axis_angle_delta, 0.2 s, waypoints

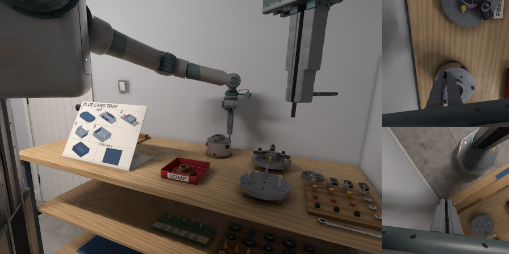R 426 -359 370, 0 0 -100, -6 100 0, 4. L 755 362 125, 0 0 -100, -63 -77 0, 9. Base. Camera 167 -599 390, 35 91 -21, 93 -36 1

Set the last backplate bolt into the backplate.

right position: 0.0 0.0 0.0; rotation: -0.96 -0.26 -0.05 0.1; gripper: 0.0
left position: 0.0 0.0 -0.4; gripper: 0.0
base: 0.0 0.0 0.0
